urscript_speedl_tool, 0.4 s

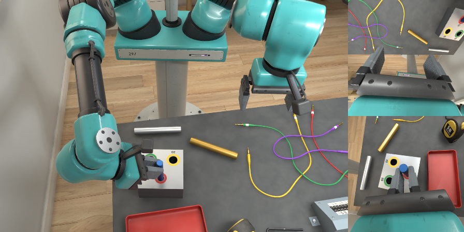R -46 613 333, 75 63 23, 30 0 -96, 15. L 208 456 416, 0 100 0, -100 0 2, 94. Camera 732, 0 77 63, 100 0 0

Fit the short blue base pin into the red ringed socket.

speedl(in_tool([-0.020, 0.000, 0.017, 0.00, 0.00, 0.00]), a=5) # right
rq_move(255) # right
speedl(in_tool([0.000, 0.000, 0.000, 0.00, 0.00, 0.00]), a=5) # left
rq_move(0) # left
